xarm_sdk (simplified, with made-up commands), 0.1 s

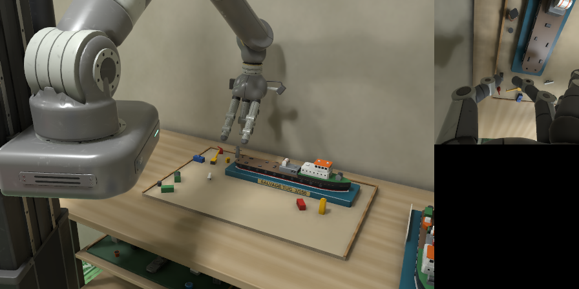R 346 551 109, -4 -5 -100, -29 -95 6, 21, tips 0 -23 176, 30 125 157, 0 21 178, -30 124 158. Base. Camera 332 -660 567, -6 92 -39, 100 7 1
arm.set_servo_cartesian([346.4, 550.9, 109.1, 176.6, 1.3, -17.2])
arm.set_gripper_position(117)
arm.move_thumb(0.0, -23.2, 176.1)
arm.move_index(30.3, 125.0, 156.5)
arm.move_middle(0.0, 21.1, 178.1)
arm.move_ring(-30.3, 124.1, 157.6)
base.move(0.0, 0.0, 0.0)

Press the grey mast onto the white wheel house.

arm.set_servo_cartesian([328.0, 567.1, 92.8, 176.4, 0.2, -16.2])
arm.set_gripper_position(119)
arm.move_thumb(0.0, -23.8, 176.2)
arm.move_index(30.3, 124.2, 156.7)
arm.move_middle(0.0, 21.6, 178.2)
arm.move_ring(-30.3, 124.9, 157.1)
base.move(0.2, 0.0, 0.0)
